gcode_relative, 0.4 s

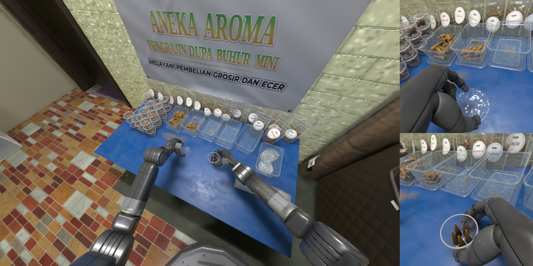R 651 20 311, 8 69 -72, 99 -12 0, 44, tips 15 15 124, 24 75 125, 6 73 125, -10 42 56, -22 42 51. L 658 199 373, 13 -40 -91, -95 -30 0, 32, tips 16 -14 124, 16 -77 125, 6 -45 62, -10 -43 56, -22 -41 51. Camera 323 14 1028, 57 13 -81, 13 -99 -7

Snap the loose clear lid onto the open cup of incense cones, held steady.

T1 G91 G1 X0.0 Y0.0 Z0.0 A0.0 B0.0 C0.0 S29.3
T2 G91 G1 X-3.8 Y-87.6 Z0.4 A0.1 B0.1 C-9.1 S16.2
